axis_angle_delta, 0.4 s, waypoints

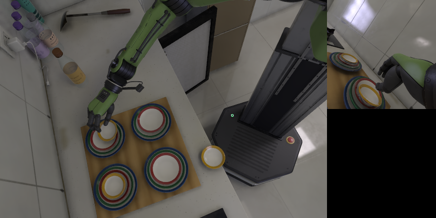R 469 -567 514, 52 -7 -85, 85 -10 52, 23, tips 15 28 124, 24 66 126, 6 66 125, -10 40 66. Base. Camera 570 -157 1254, -31 -29 -90, -48 87 -11

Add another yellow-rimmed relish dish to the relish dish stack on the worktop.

position: -3.1 0.8 0.1; rotation: 0.00 -0.13 0.99 11.5; thumb: 0.0 0.0 0.0; index: 0.0 0.0 0.0; ring: 0.0 0.0 0.0
base: 0.0 0.0 0.0
